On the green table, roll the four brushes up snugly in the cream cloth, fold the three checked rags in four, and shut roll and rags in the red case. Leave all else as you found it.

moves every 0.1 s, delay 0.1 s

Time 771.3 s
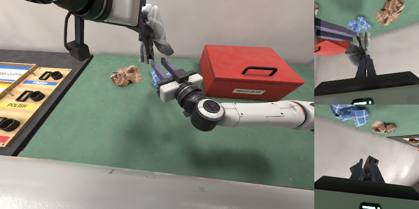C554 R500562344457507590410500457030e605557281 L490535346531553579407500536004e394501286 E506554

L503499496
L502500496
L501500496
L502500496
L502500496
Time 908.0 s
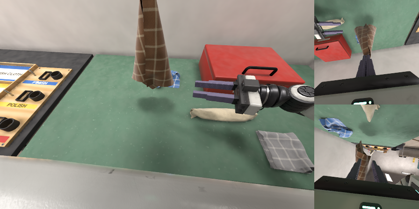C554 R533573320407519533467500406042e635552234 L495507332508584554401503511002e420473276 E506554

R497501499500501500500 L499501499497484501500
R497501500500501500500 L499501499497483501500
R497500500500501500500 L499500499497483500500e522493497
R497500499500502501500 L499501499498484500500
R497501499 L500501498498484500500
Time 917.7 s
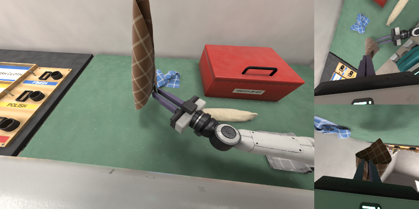C554 R499582324429509570430500429018e619568259 L493510330481598512557521421002e453470274 E506554

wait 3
R499499500
R498498500
R498497500
R498497501
hold
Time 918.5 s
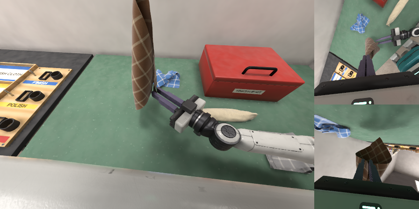C554 R498581324429509570430501429018e619568259 L493510330481598512557521421002e453470275 E506554

hold
hold
R500500500500500501483
hold
R500500500500500500500
hold
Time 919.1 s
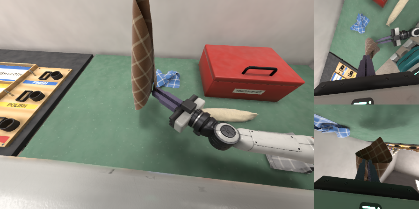C554 R498581324429508570430500429003e619568260 L493510330481598512557521421002e453470275 E506554

hold
hold
hold
hold
hold
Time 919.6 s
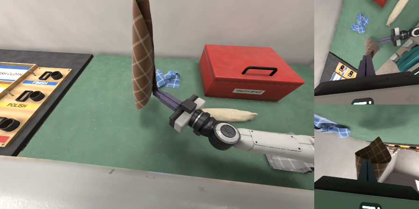C554 R498581324429508570430500429002e619568260 L493510330481598512557521421002e453470274 E506554

hold
hold
hold
hold
R502496499499497499500 L496501499500502499500
R504493497499494499500 L491502498499505497500
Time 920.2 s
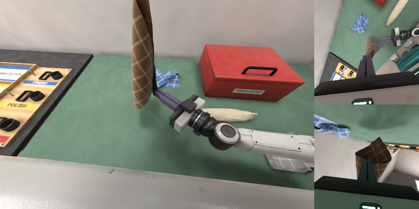C554 R498581324429509569430500428002e619568260 L493511330482598512557521420002e453470274 E506554

R505491496499492499500 L489502497499506496500
R505491497499492499500e512476498 L490502497499506496500
R505491497499492498500 L490502497499506496500
R505492497499492498500 L490502497499506496500
R505492497499492498500 L490502497499506496500
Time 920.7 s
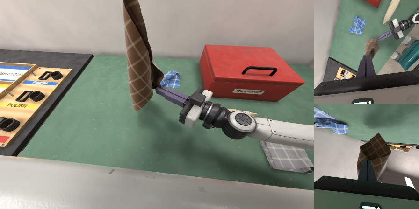C554 R501576322420512559441500419002e624557259 L487512328490599513549516414002e441468273 E506554

R505491497499492499500 L490502497499506496500
R505491497499492499500 L490502497499505496500
R505491497499492499500 L489502497498505496500
R505492497499493498500 L490502497499506496500
R505492497499493498500 L490502497499506496500
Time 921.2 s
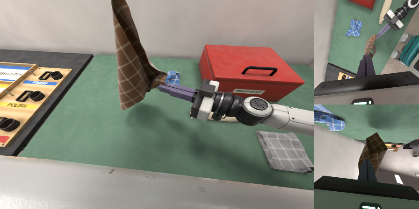C554 R504571321412515546453500411002e628549256 L482513327499599511540511409002e429468272 E506554

R505491496499492499500 L490502497499506496500e481502496
R505491496499492498500e503494496 L490502497499506496500e481503496
R504491496499493495500 L489503496499506495500e478506497
R503491495498495493500 L488505495499506494500
R502490494498496492500e500469503 L487506494499506494500
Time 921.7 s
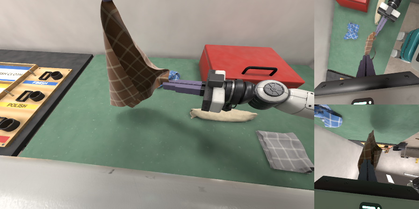C554 R506566319408521534466501406002e630541255 L476514325509599510530507405002e417470271 E506554

R502491494497496491500e499471503 L488506494499506494500e472513500
R502491494497496490500 L489506494499506494500e471518503
R502491494498496491500 L488506495499506494500e473518501
R502491494498495491500 L487505494499506494500
R502491494497495491500 L488505493499506494500
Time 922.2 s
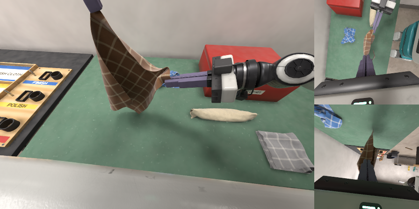C554 R508561315411538526473502404002e629525256 L469518321522597508520503402002e403477271 E506554

R502490494497496491500 L488506494499506494500
R502490494498496491500 L488506494499505493500
R502490494498496491500 L488505494499505493500
R503490494498495491500 L488505494500506494500
R503490494497495491500 L488505494500506494500
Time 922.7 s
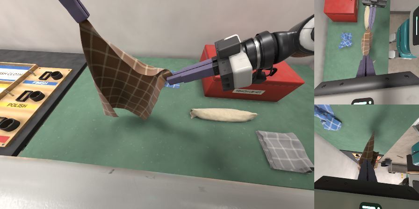C554 R509556312417554517480501402002e626515257 L463521318534594504509500400002e390486268 E506554

R502490494497496491500 L488506494499506494500
R501491493498497490500 L489507494499505494500
R501491492498499489500 L490507493499503494500
R500491491498499488500 L491507492500502495500
R500490492499499488500e483472502 L491507493500503495500
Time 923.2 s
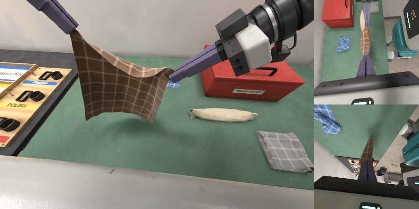C554 R510550308429569510485500401002e622505259 L457524314545589500501499400002e381496265 E506554

R500490492499499488500 L491507493499503494500
R500491492498499487500 L491507493499503494500
R500491491498499487500 L491508493500503494500
R500490491498499488500 L491508493500503494500
R501490492498499488500 L491507492499503495500
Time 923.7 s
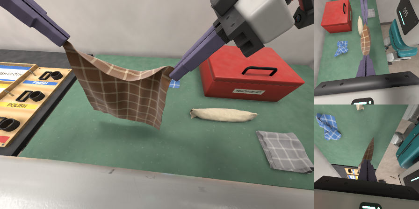C554 R510545304447585507487500401002e612491261 L452529310555584497496500400002e374505261 E506554

R501490492499499488500 L491506493499502495500
R501490492499499488500 L492507493499502494500
R500489492498499488500e476479499 L491507493500503494500
R500489492498500488500 L491507493500503495500
R501490492498500488500 L491507493500503495500
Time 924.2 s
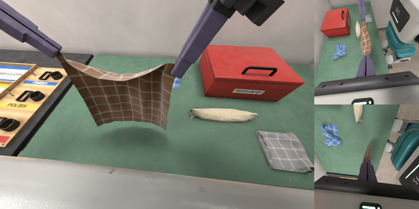C554 R511539299468595504489500401002e600481261 L447532307563577494491500400002e368515256 E506554

R501494495499499493500 L495504495
R500498498500499498500
R501500500
L500500501500500500500
hold
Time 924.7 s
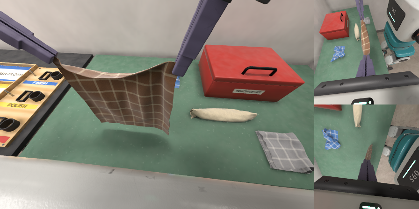C554 R511537297476597503489500401002e594476261 L445534305566575493489500401002e366519253 E506554

hold
hold
hold
hold
hold
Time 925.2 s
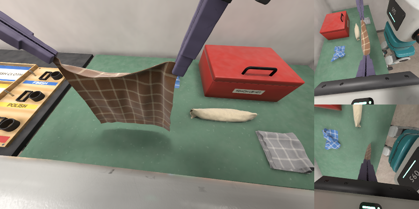C554 R511537298476597503489500401002e594476261 L445534305566575493489500401002e367520253 E506554

hold
hold
hold
hold
hold
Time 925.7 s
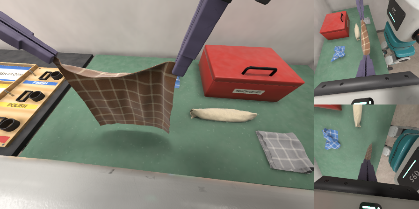C554 R511537298476597503489500401002e594476261 L445534305566575493489500401002e367520253 E506554

hold
hold
hold
hold
hold
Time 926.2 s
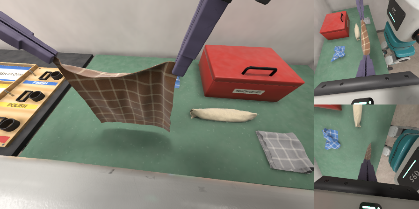C554 R511537298476597503489500401002e594476261 L445534305566575493489500401002e367519253 E506554

hold
hold
hold
hold
hold
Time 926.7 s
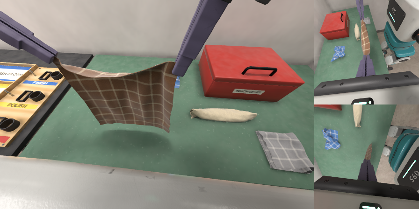C554 R511537298476597503489500401002e594476261 L445534305566575493489500401002e367519253 E506554

hold
hold
hold
R500502499 L499502499
R500504499500500499500 L497504499
R501505499 L496504499
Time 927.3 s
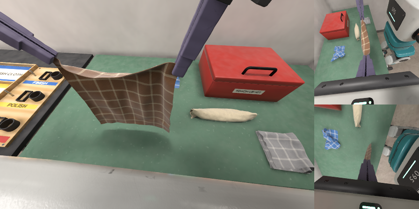C554 R511538297476597503489500401002e594476261 L445535305566575493489500401002e366520253 E506554

R501505499 L496504499
R501505498 L497504499
R501505498500500499500 L497504499
R500505499 L497505498500500499500
R500505499 L496505498
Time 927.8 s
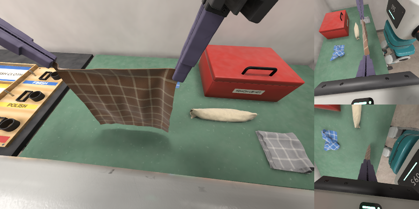C554 R511540297478597503489500401002e594477261 L443537304566575493489500401002e366522252 E506554

R500505498499500499500 L496504499
R501505498 L497504499
R501505498 L496504499
R501504499 L496504499
R501502499
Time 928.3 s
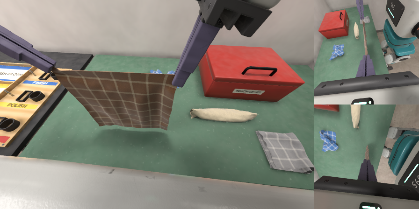C554 R512543296478598502489500401002e594477262 L441539304567574493489500401002e365525250 E506554

R501501500500500499500 L499501500
R500500500
hold
hold
hold
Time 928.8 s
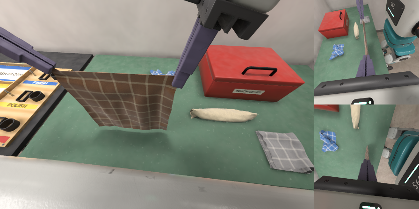C554 R511544296479598502489500401002e594477262 L441540304567574493489500401002e365525250 E506554

R501500500
hold
hold
hold
hold
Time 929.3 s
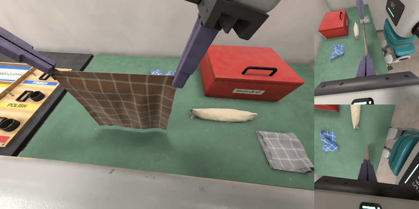C554 R512544296479598502489500401002e594477262 L441540304567574493489500401002e365525250 E506554

hold
hold
R500502501e499499498 L499501501
R500504502e499499499 L499503503
R500505503 L500504503499501501500
R501505503 L500503503
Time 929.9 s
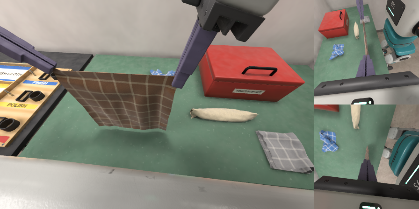C554 R512545296479598502488500401002e593477262 L441540304567574493489500401002e365525250 E506554

R501505503 L500503503
R500505503 L500504504
R501505507 L500505507
R502505511 L501505511
R502505513 L501505513
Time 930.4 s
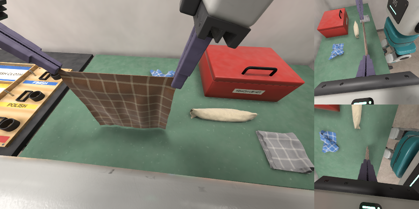C554 R512547299479598502489500401002e593478264 L441543307567574492488499401002e365524251 E506554

R502505513 L501505513
R502505512 L501504513
R502505512e497501504 L501504513
R502504513e496501503 L501505513
R501504513 L500505513e503493505
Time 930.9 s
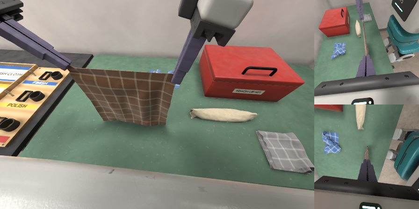C554 R513550306479598502489500401002e592480267 L442545314566574491488499401002e367521255 E506554

R502505513 L501505513e504491506
R502505513 L501504513
R502505513 L501505513
R502504513 L501505513
R502505512 L501505513
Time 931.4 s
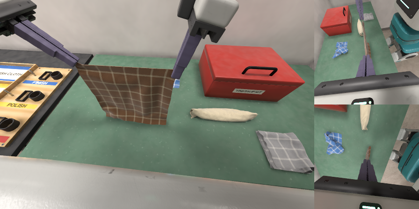C554 R513553313479598502489500401002e590482271 L443548321567574491488499401002e369517260 E506554

R502505513 L501505513
R502507513 L501507513
R502510514 L501510513e503502508
R501511514 L501511513
R501511513 L501511514
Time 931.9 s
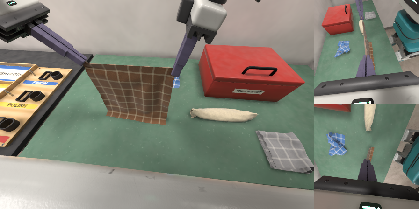C554 R514557320479598502489500401002e589485275 L443552328567574491488499401002e372516265 E506554

R502511513e496504505 L501511514
R502511514 L501511513
R502511514 L501511513
R502511514 L501511514
R502511513 L501511514
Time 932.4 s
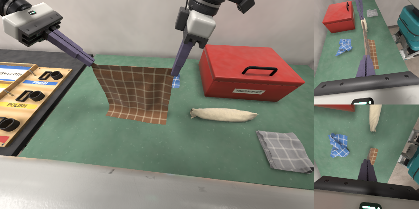C554 R515563328479598502489500401002e587489279 L444558336567574491488499401002e375516270 E506554

R502511513 L501511513
R502512512 L501512512
R502514510 L501514511e503508507
R501515510 L500515510
R501515510 L500515510
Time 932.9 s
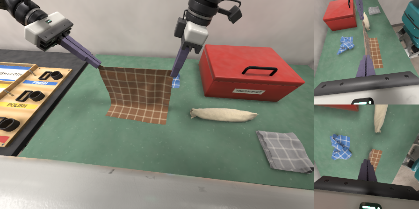C554 R516570334479598502489500401002e585494283 L445565343567574491488499401002e378517276 E506554

R502514510e496505505 L501514510
R502514510 L501514509
R501514509 L500515509
R501515510 L500515510
R501515510 L501515510
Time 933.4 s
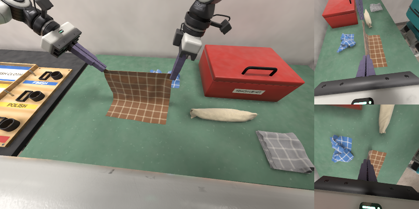C554 R516578340479598502489500401002e583498286 L446573348567574491488499401002e380520281 E506554

R502514510 L501514510
R502514509 L500514510
R501513509 L500514509
R501508506 L500509506e502507502
hold
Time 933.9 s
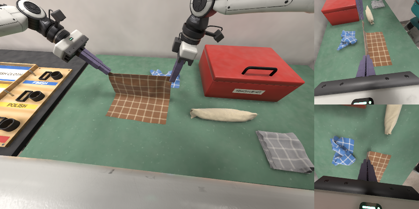C554 R517586345479598502489500401002e582504290 L446581353567574491488499401002e384523286 E506554

hold
hold
R500500500
hold
hold
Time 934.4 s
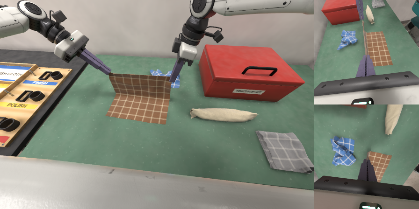C554 R517586345479598502489500401002e582504290 L446581353567574492488499401002e384524286 E506554

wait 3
R499503494501499500500 L499502494501500500500
R498505488502499500500e505492495 L498505489503500500500
R498505485503500499500 L497506486503500500500
R498505485 L497507486502500500500
R498506486502500500500 L497507487502500500500
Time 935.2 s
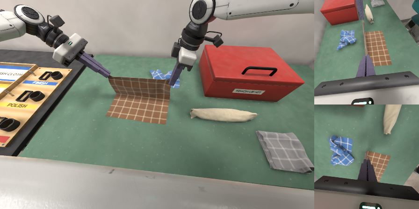C554 R516588341480598505489503401002e583502288 L446583349567574494488502401002e380525281 E506554

R498506487502500500500 L497507487502500500500
R497505486502500500500 L496507487502500500500
R497506486502500499500 L496507487502500500500
R498508486502500499500 L497509486503500500500
R498509487502499500500e499493496 L497511487503500500500
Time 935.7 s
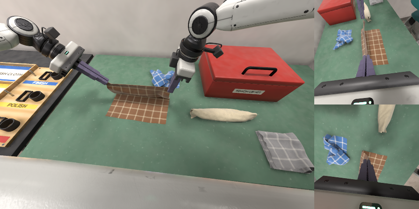C554 R515591333480598509489507401002e585499286 L444587342567574497489507401002e374527273 E506554

R498510487502499500500 L497511487503500500500
R498510487502500500500 L497511487503500500500
R498510487502500499500 L497511486503500500500
R497510486502500499500 L496512486502500500500
R497510486502500500500 L496512487502500500500
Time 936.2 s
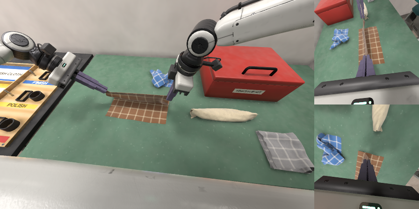C554 R513596326481597513489511401002e584496285 L443593335567574502489513401002e369531265 E506554

R498510487502500500500e499499500 L497511487503500500500
R499510489502500500500e501503502 L498511488503500500500
R498510490502500500500e499503502 L497512490502500500500
R498510491502500499500e495501502 L497512491502500500500
R499510491502500499500e498504503 L498512490502500500500
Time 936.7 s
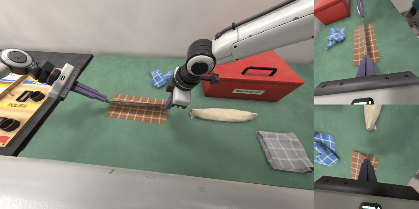C554 R512602319481597517489515402002e583495285 L441600328567574506490517402002e366533257 E506554

R499510491502500500500e502507504 L497512490503500500500
R499510491e499506503 L498512490
R498510491502500500500e495502502 L497512491502500500500
R498510491 L497511491502500500500
R499509492 L498509493502500500500
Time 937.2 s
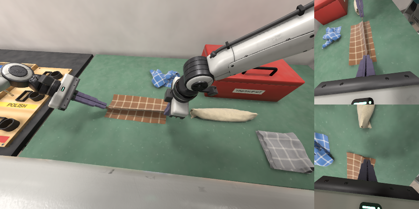C554 R511607315481596520489519402002e582497286 L440606322568573509489521403002e365535251 E506554

R500507495502500500500e499507504 L499508494502500500500
R500507497e501508504 L499508496502500500500
R499506497502500499500e501508504 L498508496502500500500
R499506497 L498508496
R500506497501500500500 L499507496501500500500
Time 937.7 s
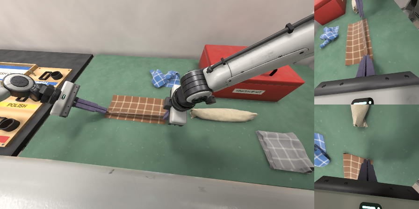C554 R510612312482596523489521403002e581500288 L440611319568572511490525404002e364536248 E506554

R500504498 L499504498
hold
hold
hold
R501500499501500499510 L499499501500500500510
R501499499501500499518 L499499501500500500513
